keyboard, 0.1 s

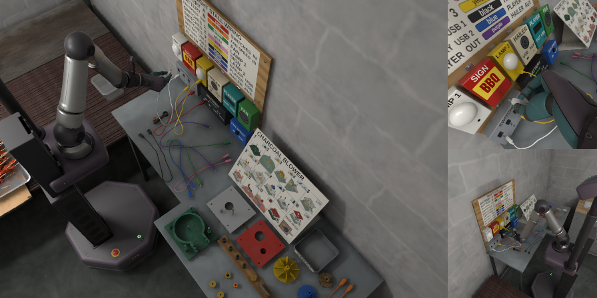R -244 1404 1209, 47 45 76, 84 4 -54, 1, tips 16 35 125, 16 57 126, 6 45 62, -11 43 56, -22 42 51. Base. Camera 1634, 1 87 50, 100 -1 0

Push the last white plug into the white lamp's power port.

> a4 r4 w10 q2 x1
